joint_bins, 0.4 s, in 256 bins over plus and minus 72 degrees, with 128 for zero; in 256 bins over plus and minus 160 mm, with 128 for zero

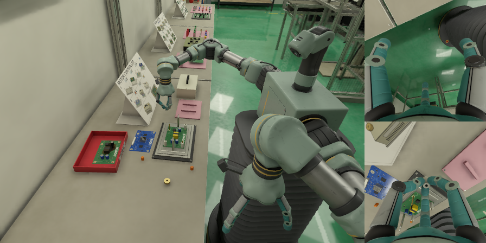R joints 102 56 -110 91 -113 96 3, 515 -380 99, 1 0 -100, -100 -3 -1, 8, tips 0 -10 146, 12 7 147, -11 6 146. L joints 148 77 -113 122 -119 147 -101, 298 396 311, 0 0 -100, 0 -100 0, 142, tips 0 82 147, 71 -41 147, -71 -41 147. Torso joints 359. Base. Camera 492 702 823, -5 -79 -61, -100 5 1

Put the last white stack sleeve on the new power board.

131 117 134 141 128 134 149 0 128 128 128 128 128 128 128 128 128 128 128 128 128 128 128 128 255 128 128 128 128 128 128 128 128 128 128 128 128 128
